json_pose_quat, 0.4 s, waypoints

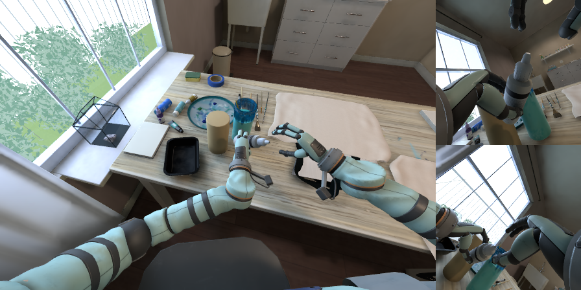R 399 -217 249, 58 54 -61, 52 34 79, 54, tips 13 6 105, 18 72 106, 4 72 105. L 472 -146 174, 73 -37 -57, -66 -16 -74, 35, tips 13 -11 104, 17 -59 105, 3 -60 105. Camera 116 -9 633, 60 -6 -80, -9 -100 1
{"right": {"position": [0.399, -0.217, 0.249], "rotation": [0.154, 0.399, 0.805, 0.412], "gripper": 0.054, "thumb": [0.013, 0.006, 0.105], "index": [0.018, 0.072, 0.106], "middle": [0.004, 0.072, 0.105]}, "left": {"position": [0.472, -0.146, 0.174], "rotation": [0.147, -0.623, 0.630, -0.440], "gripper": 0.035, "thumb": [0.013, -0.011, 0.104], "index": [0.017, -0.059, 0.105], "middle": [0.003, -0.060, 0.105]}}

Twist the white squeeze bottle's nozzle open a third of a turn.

{"right": {"position": [0.422, -0.198, 0.229], "rotation": [0.149, 0.401, 0.805, 0.410], "gripper": 0.042, "thumb": [0.013, 0.011, 0.105], "index": [0.018, 0.066, 0.106], "middle": [0.004, 0.064, 0.105]}, "left": {"rotation": [0.149, -0.621, 0.630, -0.442], "gripper": 0.021, "thumb": [0.014, -0.028, 0.102], "index": [0.017, -0.047, 0.103], "middle": [0.004, -0.053, 0.103]}}
